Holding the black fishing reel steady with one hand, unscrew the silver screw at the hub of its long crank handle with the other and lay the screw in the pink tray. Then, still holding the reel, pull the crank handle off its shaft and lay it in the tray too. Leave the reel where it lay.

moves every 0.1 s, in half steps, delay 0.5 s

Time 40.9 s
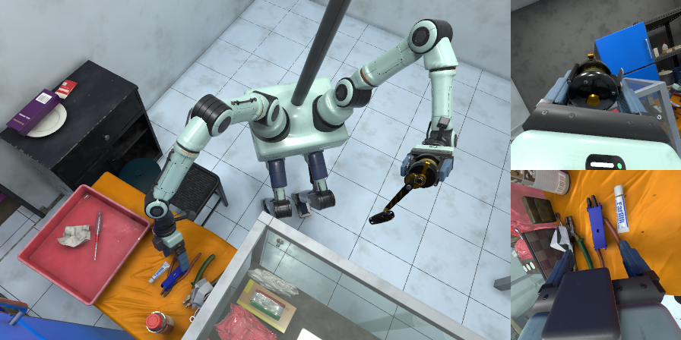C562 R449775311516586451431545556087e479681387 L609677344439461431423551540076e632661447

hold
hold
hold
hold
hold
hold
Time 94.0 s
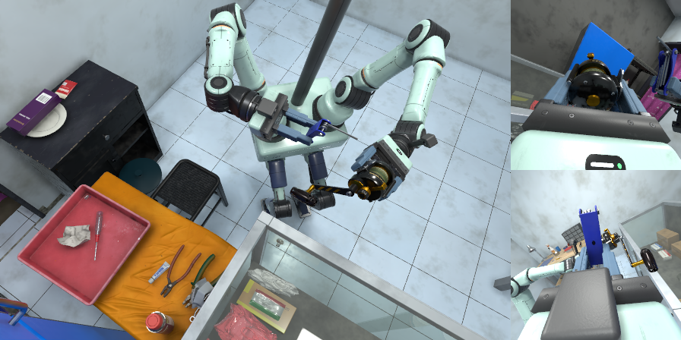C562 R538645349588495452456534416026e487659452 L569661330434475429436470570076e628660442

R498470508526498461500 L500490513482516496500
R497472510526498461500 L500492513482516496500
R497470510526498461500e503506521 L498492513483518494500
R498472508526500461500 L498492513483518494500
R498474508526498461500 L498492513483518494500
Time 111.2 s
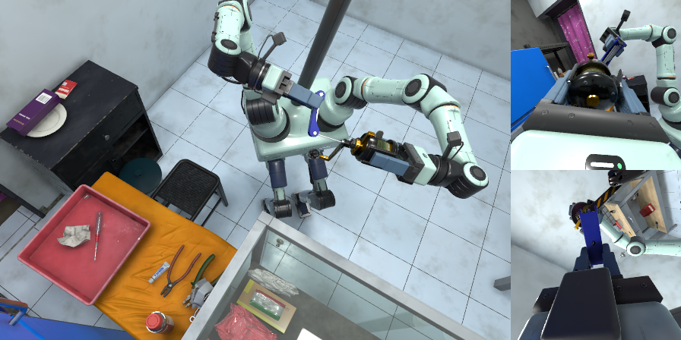C562 R543648371591520464502584554026e491661463 L570655348404485524514549586076e626677408

R501528503451488514500
R500528500451490514500
R499526497451490514500
R500526496453490515500
R499526493453488515500
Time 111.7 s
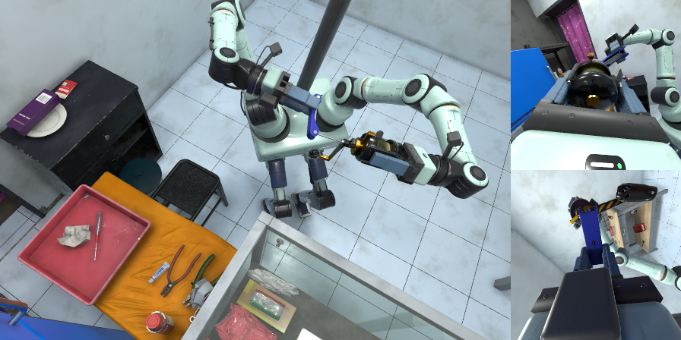C562 R542653373592516463492597522026e486665466 L570655348404485524514549586076e626677408

R499526493451488514500e470508483
R498526490451488514500
R498524490451490514500
R497524487453490515500
R497522487453490515500
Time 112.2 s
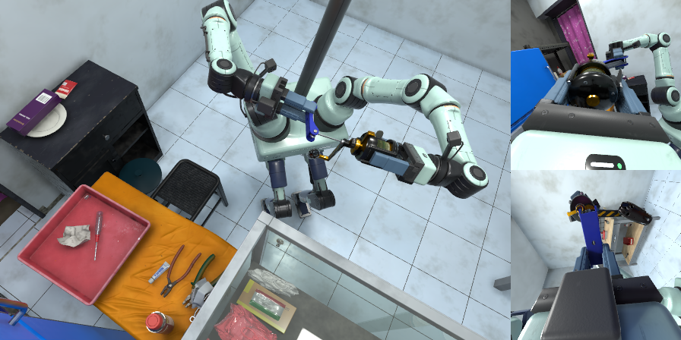C562 R541659372592512463483598488026e479668467 L570655348404485524514550586076e626677408

R499516488465492512500
hold
hold
hold
hold
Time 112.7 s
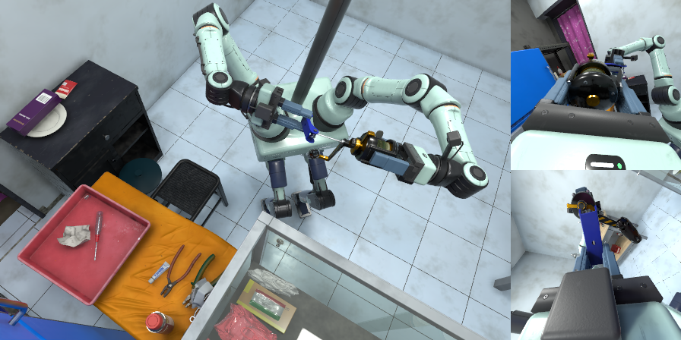C562 R540664370593508465476586456026e473670464 L570655348404485524514550585076e626676408

hold
hold
hold
hold
hold
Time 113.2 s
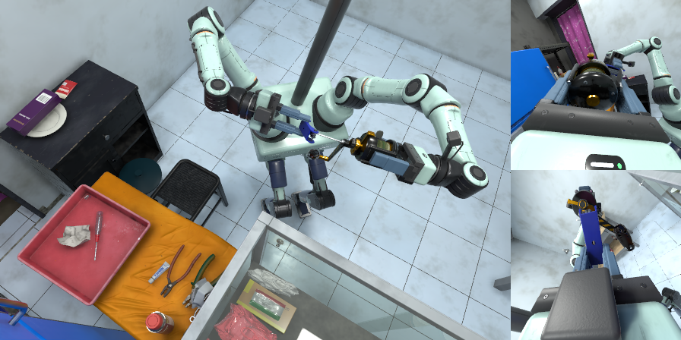C562 R539665369594507466474578443026e470671461 L570655348404485524514550585076e626676408

hold
hold
hold
hold
hold
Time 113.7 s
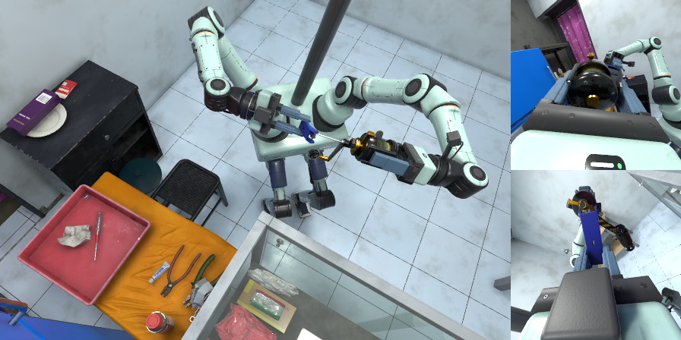C562 R539665369594507466474578443026e470671461 L570655348404485524514550585076e626676408

hold
hold
hold
hold
hold
hold
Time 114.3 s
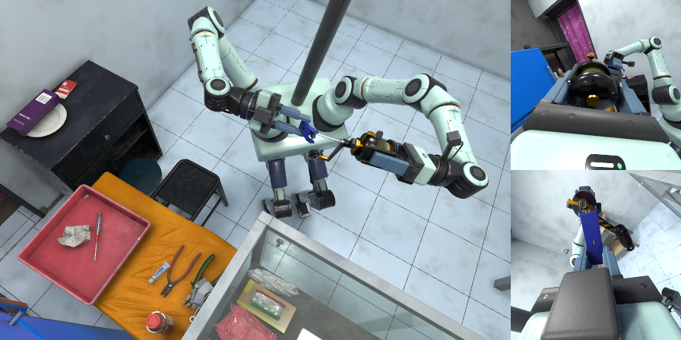C562 R539665369594507466474578443026e470671461 L570655348404485524514550585076e626676408

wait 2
R502508496484494505500
R499512488468492511500
R497516483457490515500
R496516480453490515500
R497516479450490515500
R497514479450490515500
R496512476450490515500
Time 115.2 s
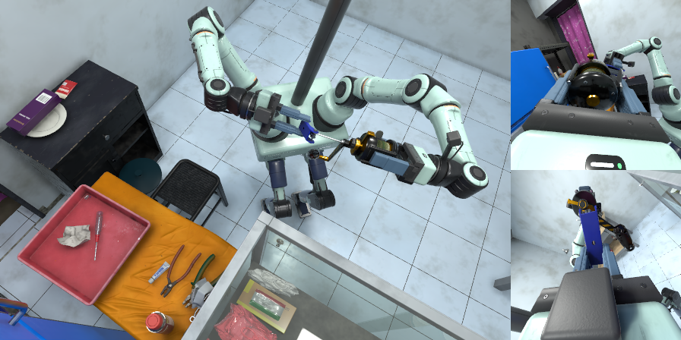C562 R539666368594506467474577442026e470671461 L570655348404485524514550585076e626676408

R496510476450490515500
R496510476450492515500
R497508474450492515500
R497506474450492515500
R497502474449492517500
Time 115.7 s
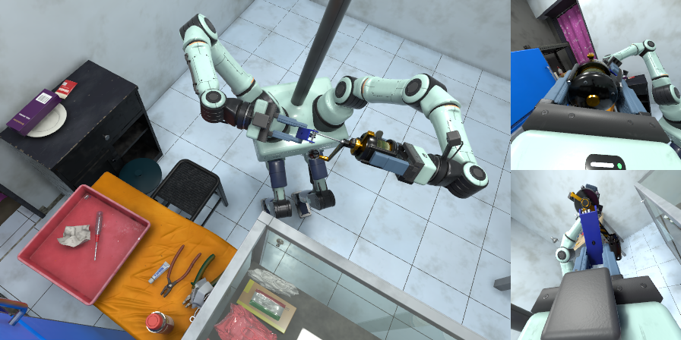C562 R537668364595504470473553420026e465673455 L570655348404485524514550585076e626676408

R497500474449492517500
R499500475449492517500
R499498475450492515500
R499496475453492515500
R502496483468494511500
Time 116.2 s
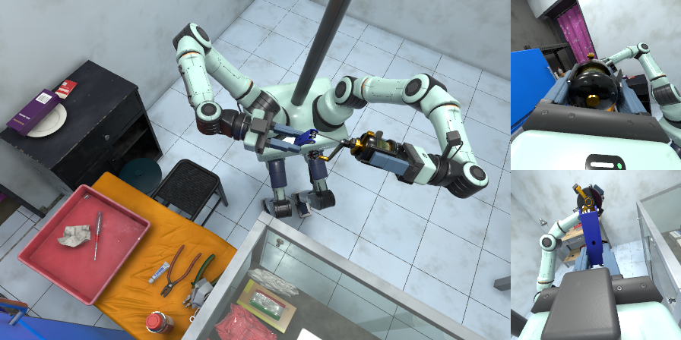C562 R536670359597503474474521406026e460675446 L569655348404485524514551585076e626676408

R503500490
R505502498493500505500
R504502500
hold
hold
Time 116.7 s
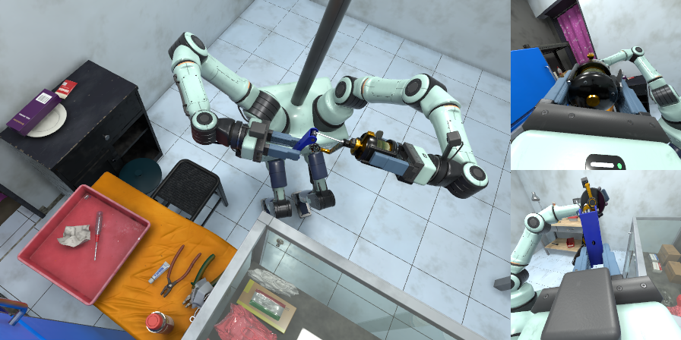C562 R534669354598504479479485403026e458676438 L570655348404485524514549586076e626676408

hold
hold
hold
hold
hold
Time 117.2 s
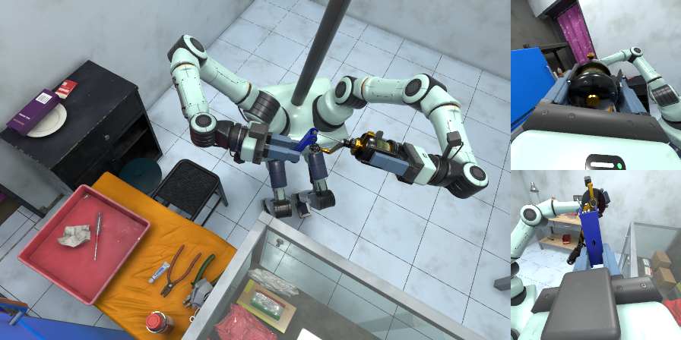C562 R534669353598504479481477404026e458676437 L570656348404485524514549586076e626676408

hold
hold
hold
hold
hold
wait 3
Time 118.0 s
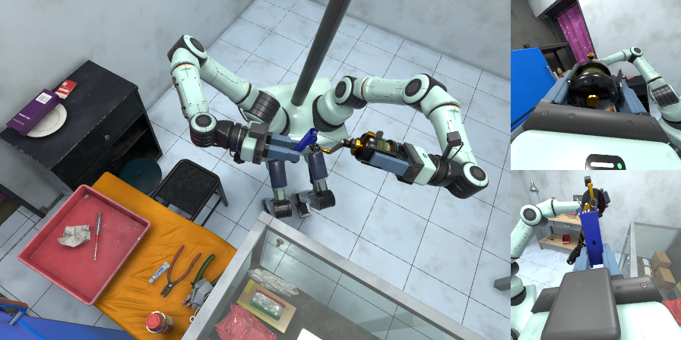C562 R534669353598504479481477405026e458676437 L570656348404485524514549586076e626676408

hold
hold
hold
hold
hold
hold
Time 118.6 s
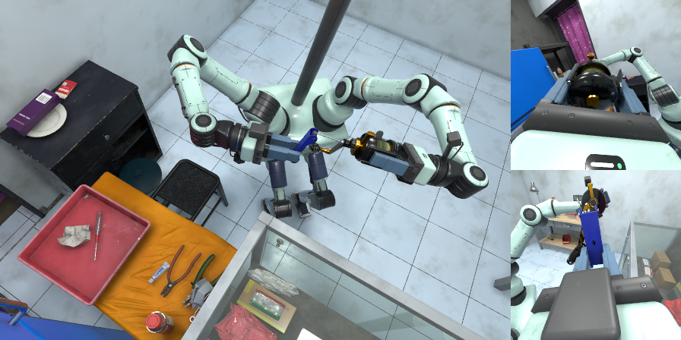C562 R534669353598504479481477405026e458676437 L570656348404485524514549586076e626676408

hold
hold
hold
hold
hold
hold
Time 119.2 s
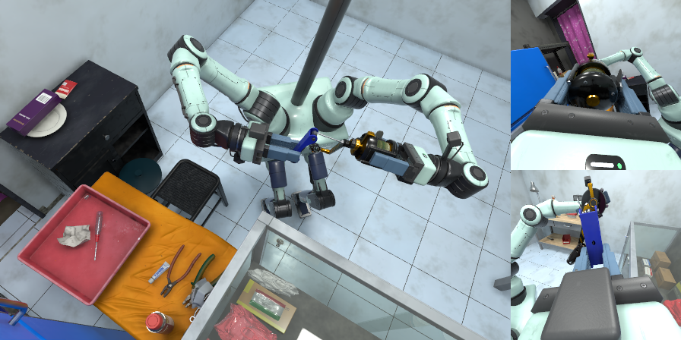C562 R534669353598504479481477405026e458676437 L570656348404485524514549586076e626676408

hold
hold
hold
hold
hold
hold
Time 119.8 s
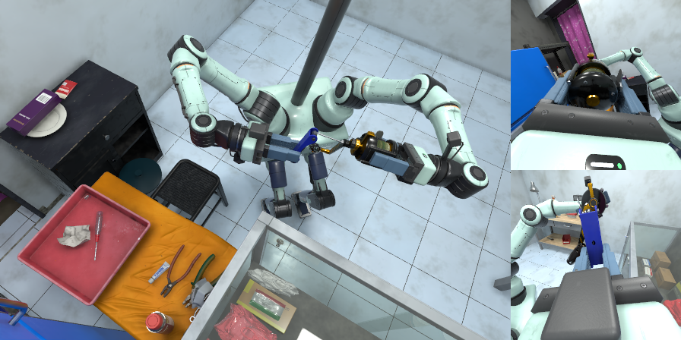C562 R534669353598504479481477405026e458676437 L570656348404485524514549586076e626676408

hold
hold
hold
hold
hold
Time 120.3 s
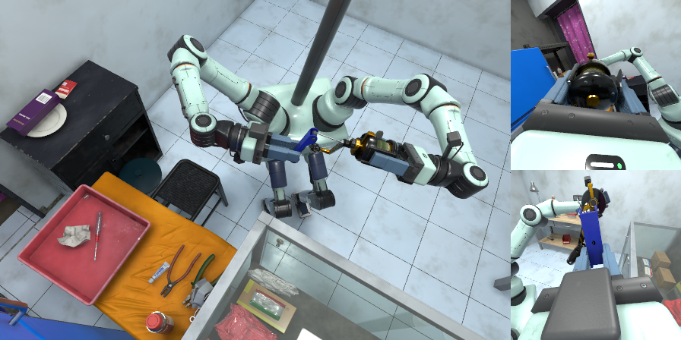C562 R534669353598504479481477405026e458676437 L570656348404485524514549586076e626676408

hold
hold
hold
hold
hold
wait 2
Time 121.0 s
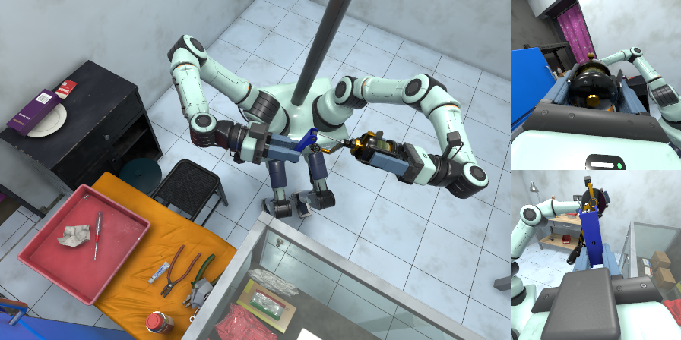C562 R534669353598504479481477405026e458676437 L570656348404485524514549586076e626676408

hold
hold
hold
hold
hold
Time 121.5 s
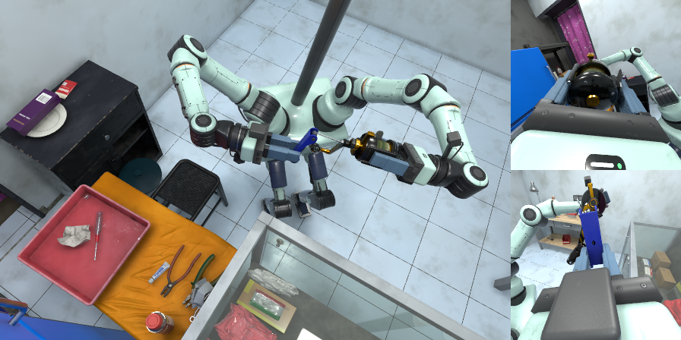C562 R534669353598504479481477405026e458676437 L570656348404485524514549586076e626676408

hold
hold
hold
hold
hold
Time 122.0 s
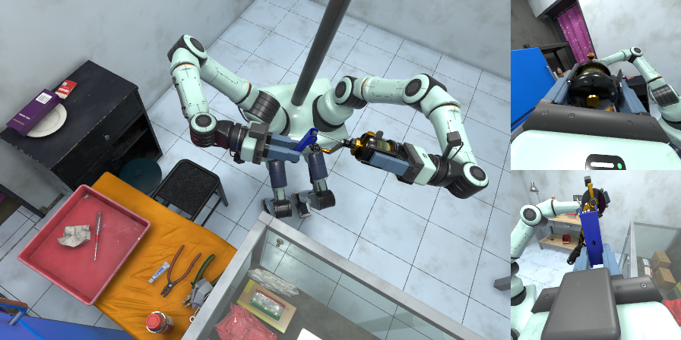C562 R534669353598504479481477405026e458676437 L570656348404485524514549586076e626676408

hold
hold
hold
hold
hold
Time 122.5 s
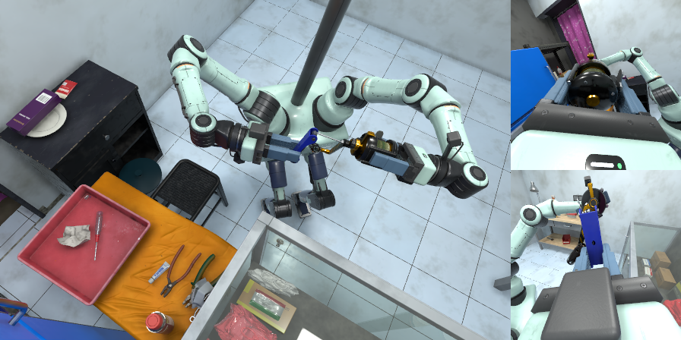C562 R534669353598504479481477405026e458676437 L570656348404485524514549586076e626676408

hold
hold
hold
hold
hold
hold
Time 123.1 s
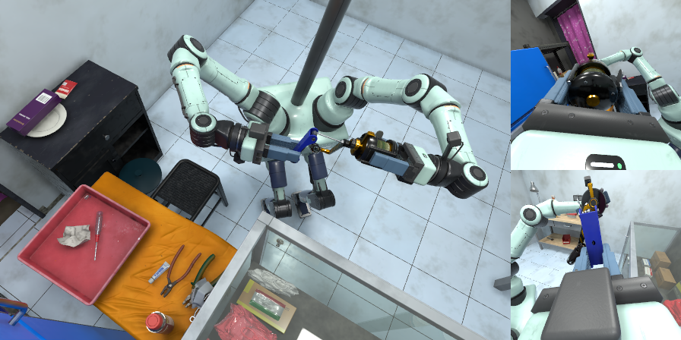C562 R534669353598504479481477405026e458676437 L570656348404485524514549586076e626676408

hold
hold
hold
hold
hold
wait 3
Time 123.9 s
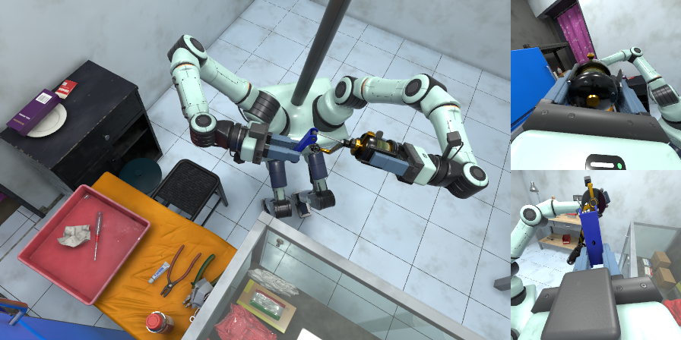C562 R534669353598504479481477405026e458676437 L570656348404485524514549586076e626676408

hold
hold
hold
hold
hold
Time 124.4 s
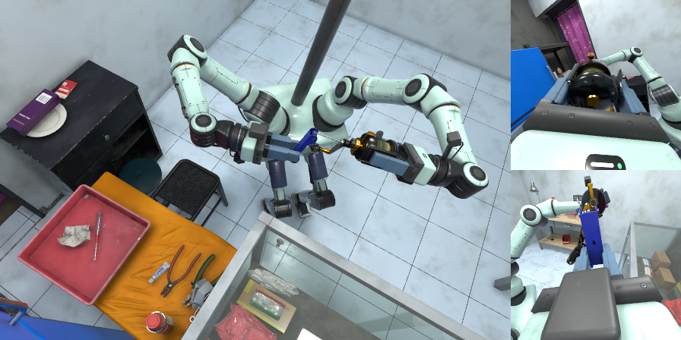C562 R534669353598504479481477405026e458676437 L570656348404485524514549586076e626676408

hold
hold
hold
hold
hold
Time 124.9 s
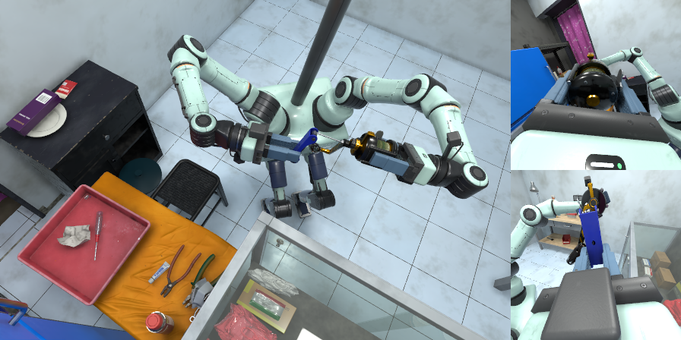C562 R534669353598504479481477405026e458676437 L570656348404485524514549586076e626676408

hold
hold
hold
R489500504
R474498507
R451494514
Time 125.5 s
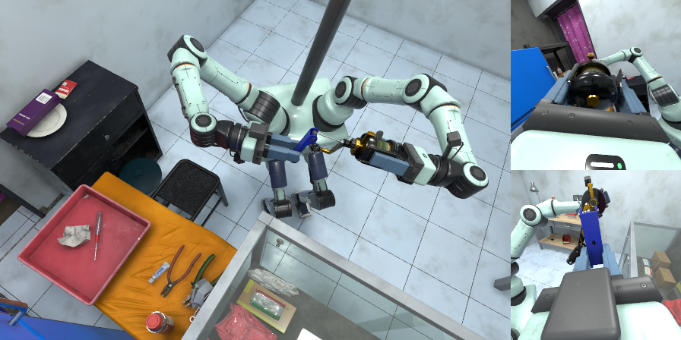C562 R534669353598504479481477405026e458676437 L570656348404485524514549586076e626676408

R439492519498500499500 L498496499501498503500
R454498522495506497500 L500494496504492506500
R478508522491512496500 L502490492508484511500
R501514521488514496500 L504484488513474515500
R511512519488514496500 L505482485516468517500
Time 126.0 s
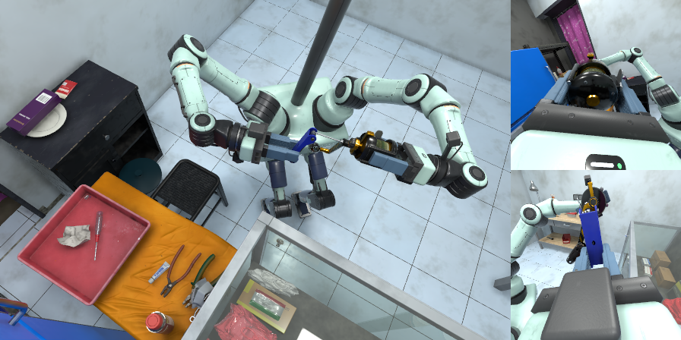C562 R533669353598505479481477405026e458676437 L569655348404485525514549586076e625676408

R509506513490510497500 L504482482520464519500
R505500509492506498500 L505482480520462519500
R500494500491504500500 L506482483519462520500
R496488494 L507482481519462520500
R495484487495500502500 L507484481519462520500
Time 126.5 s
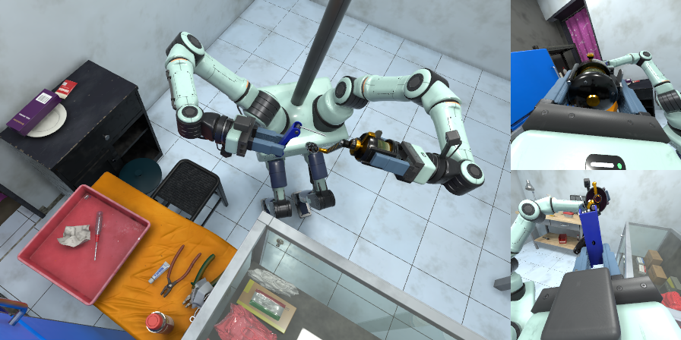C562 R525669357597503474476474407026e455680445 L569654347404479517505547588076e627674412

R496480480496498500500 L507482481519462520500
R502478474496498500500 L509482482517462520500
R506478470494498499500e511484465 L508482484517464520500
R513478464494500499500 L511484483517464520500
R519480462494500499500 L511484483519462520500
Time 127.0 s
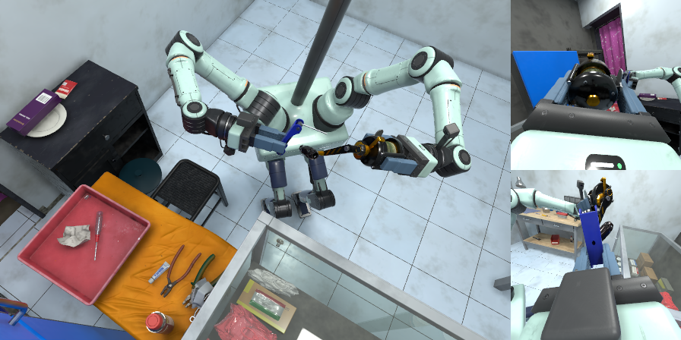C562 R526669358595500469471468410026e454682448 L570650343407466487475533591076e629666426

R528484462493502496500 L512484484519462520500
R533488465491506496500 L512484486519462520500
R537496476490508493500 L511488487517466520500
R537500483488512492500 L509490487514470516500
R546506485488510492500 L507492490512478512500
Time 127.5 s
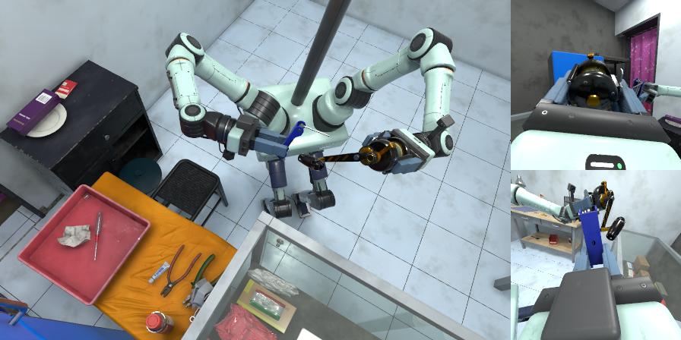C562 R527665353596499470472464411026e455680442 L572647339420457458447516583076e629662437

R554510477492508494500 L504494496507486508500
R555512474 L504494497
R551510474
R533506483
R516502490500502500500 L500498500499500502500
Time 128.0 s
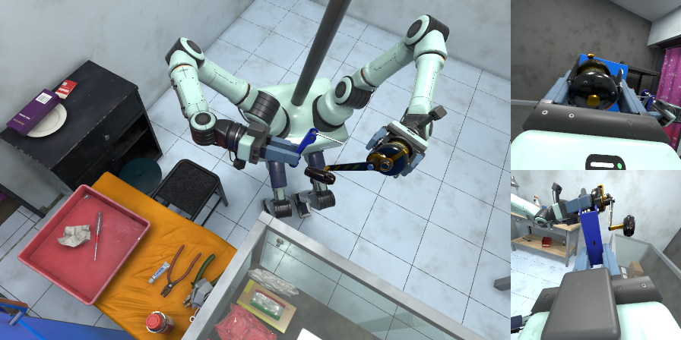C562 R533663346594494467468460414026e456679436 L574645336441455433426497567076e628659447

R504500497 L499498502
hold
hold
hold
hold
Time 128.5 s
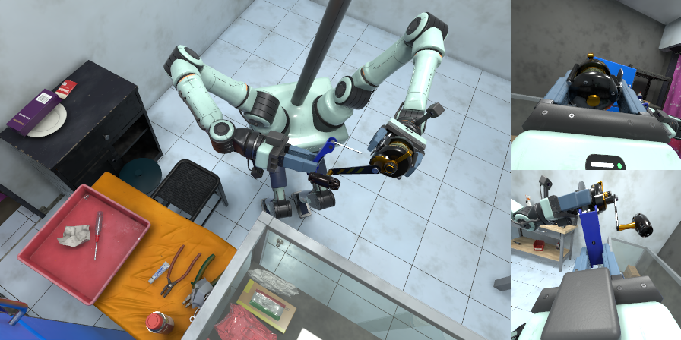C562 R544665342593491464464458417026e456679429 L575644335447456428422493562076e628659448

hold
hold
hold
hold
hold
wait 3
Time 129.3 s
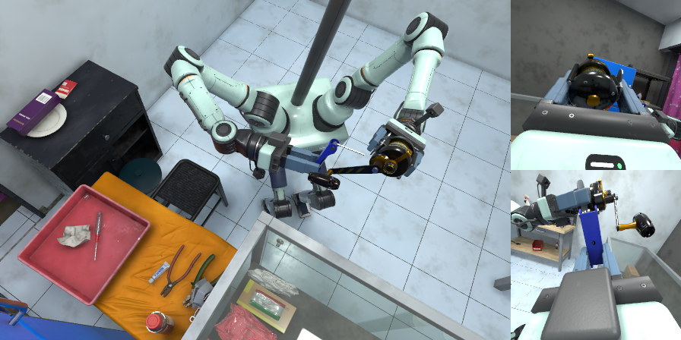C562 R544665341593491463463458417026e456679429 L575644335447455428422492562076e628659448

hold
hold
hold
hold
hold
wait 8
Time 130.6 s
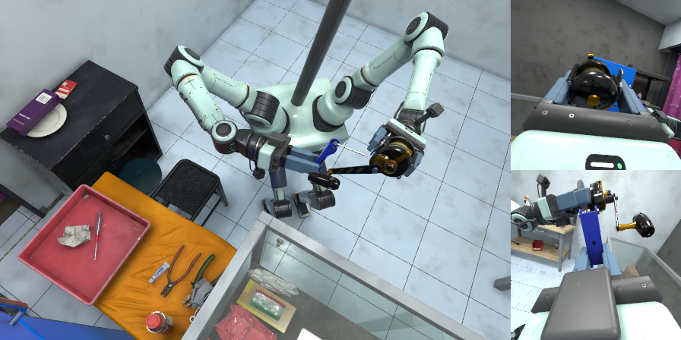C562 R544665341593491463463458417026e456679429 L575644335447455428422492562076e628659448

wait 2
R506486505
R511474510
R513464513
R513462513
R516462512
R521460512 L498500499
R526460511499498497500
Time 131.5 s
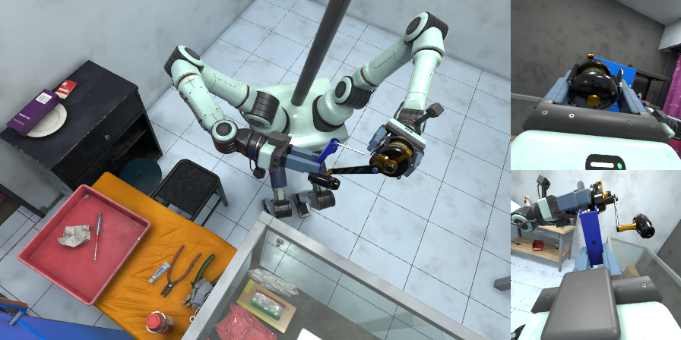C562 R544664342593490463463458417026e456679429 L575644335447455428422492562076e628659448

R528464507
R532468503
R537472498
R540476495
R542480492
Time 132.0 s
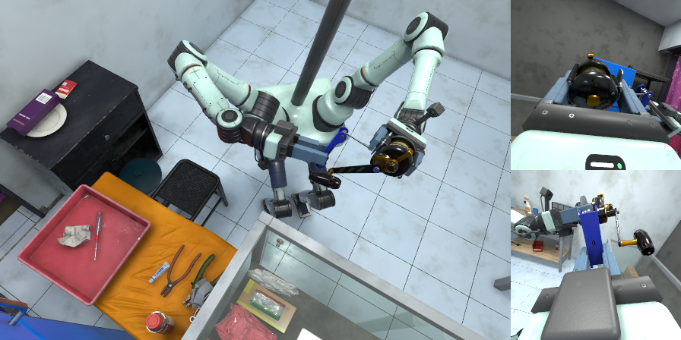C562 R547657344592492463463458417026e459676431 L575644335447455428422492562076e628659448

R541486489497504496500
R539492484497508496500
R537496480496512496500
R534500477496512496500
R531504477496510498500
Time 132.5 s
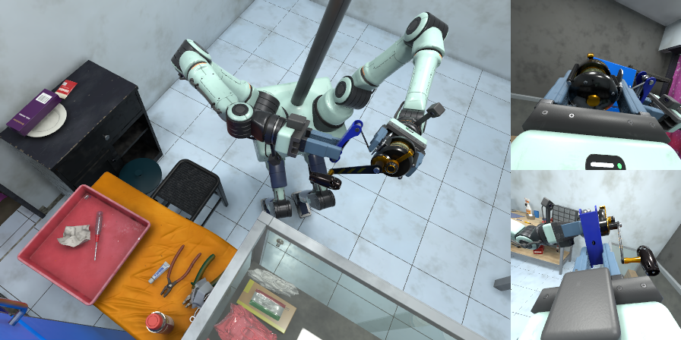C562 R553651344593491463463458417026e462673429 L575644335447455428422492562076e628659448

R528506480498506499500
R524508483
R521508486
R515508487
hold
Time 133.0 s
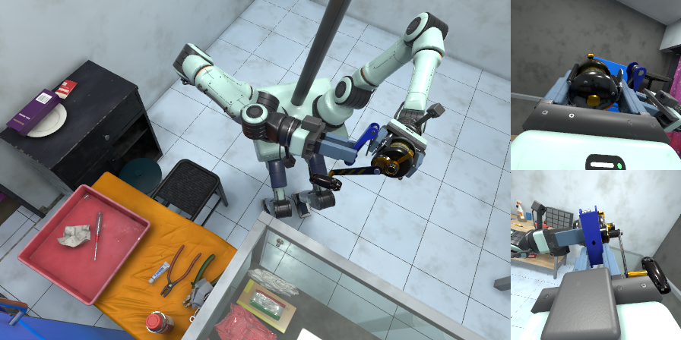C562 R561649341590487459457457421026e464673424 L576644335448455427422492562076e628659448

R508506493
hold
hold
hold
hold
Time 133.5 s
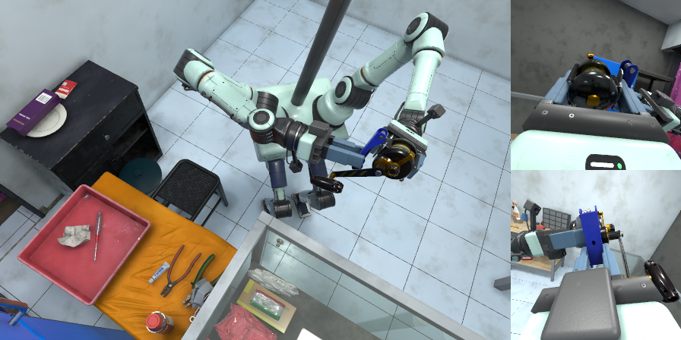C562 R564650338589486458456457421026e465673420 L576645334448456427421492561076e628659448

hold
hold
hold
hold
hold
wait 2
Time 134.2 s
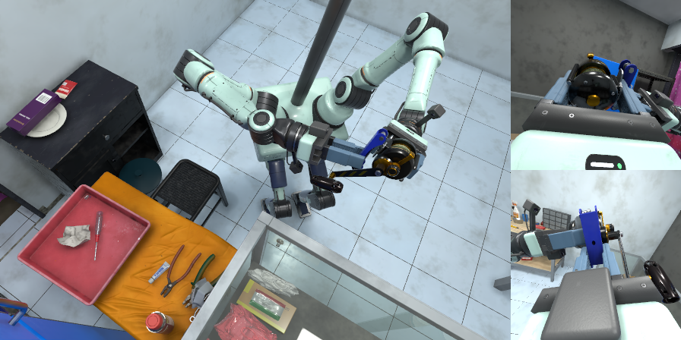C562 R564650338589485458456457421026e465673419 L576645334448456427421492561076e628659448

hold
hold
hold
hold
hold
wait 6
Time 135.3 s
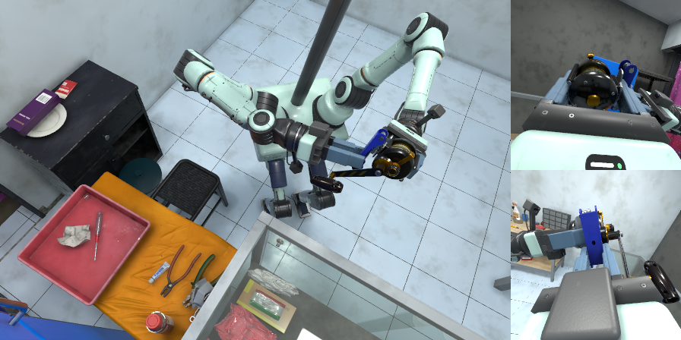C562 R564650338589485458456457421026e465673419 L576645334448456427421492561076e628659448

hold
hold
hold
hold
hold
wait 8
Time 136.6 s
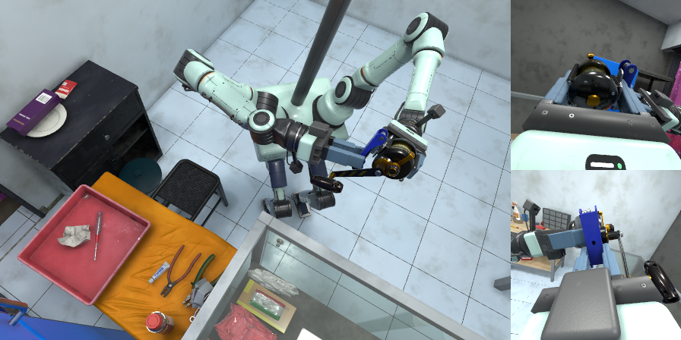C562 R564650338589485458456457421026e465673419 L576645334448456427421492561076e628659448

hold
hold
hold
hold
hold
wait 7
